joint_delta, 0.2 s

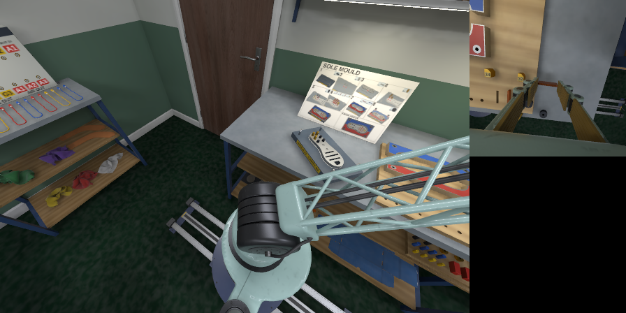R joints 149 49 69 0 62 -59, -787 -498 76, -1 -1 -100, -100 0 1, 55. Torso joints 20. Base. Camera 22 147 595, 36 -52 -77, -83 -56 0

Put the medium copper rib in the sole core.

R487462562500482480490 B500500500
